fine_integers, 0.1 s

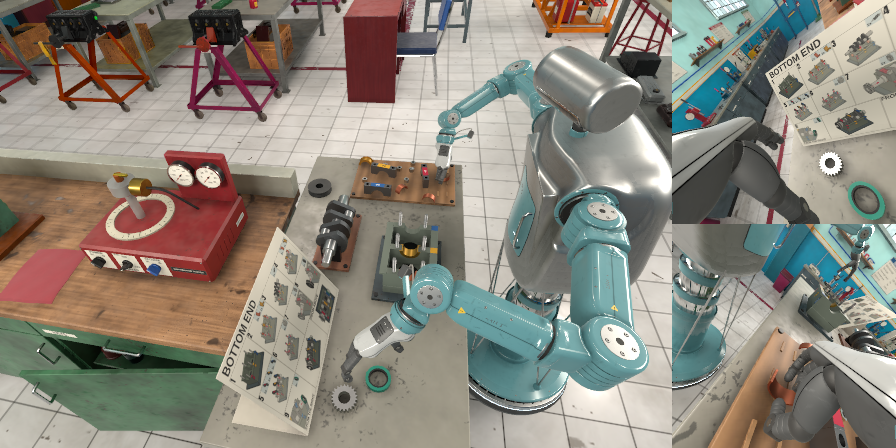R 353 -306 2, 1 -1 -100, 16 99 -1, 17, tips 17 24 106, 17 69 108, 6 44 75. L 491 547 198, 0 0 -100, -81 -58 0, 96, tips 15 12 123, 21 -106 124, 4 -106 125. Base. Camera 434 907 938, 20 -69 -70, -98 -21 -7
35283,-30619,207,2458,31259,-93,1696,1660,2448,10612,1708,6932,10762,607,4356,7451,49081,54713,19840,-27960,14324,-48,9600,1516,1199,12309,2118,-10565,12424,410,-10618,12530,0,0,0

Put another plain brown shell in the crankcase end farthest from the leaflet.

35285,-30619,-493,2449,31242,-93,1129,1760,2948,10612,1808,6431,10763,656,4364,7382,49078,54715,19841,-27961,14322,-48,9600,1516,1199,12309,2118,-10565,12424,410,-10618,12530,-1,-20,-1
